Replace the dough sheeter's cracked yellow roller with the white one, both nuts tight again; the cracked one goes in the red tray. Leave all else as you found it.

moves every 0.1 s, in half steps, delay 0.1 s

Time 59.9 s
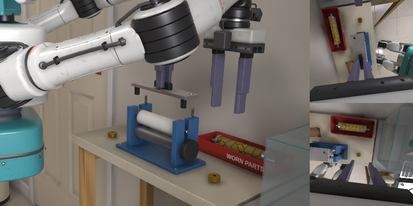C513 R543549452499600501568501427056e503505392 L508548500500600500425500434013e449493546

hold
hold
hold
hold
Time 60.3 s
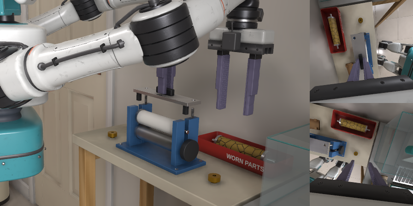C513 R544549450500600500573500431056e503506392 L508550500500600500425500434013e449493546

L500498500
L500506500
L499518498
L499526498
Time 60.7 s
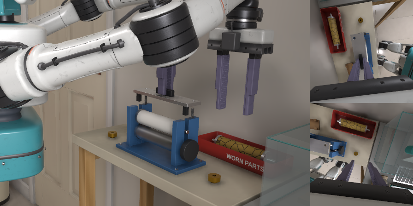C513 R544549450500600500573500431056e503506392 L508552500500600500425500434013e449494547

L499530498
L499528498
L500524500
L500518500500500500521
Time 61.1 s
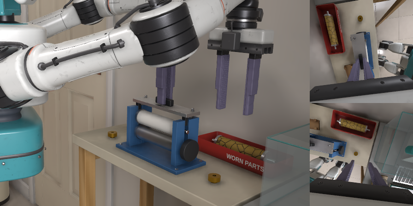C513 R544549450500600500573500431056e503505392 L508558500500600500425500434013e450497548

L500508500
hold
hold
hold
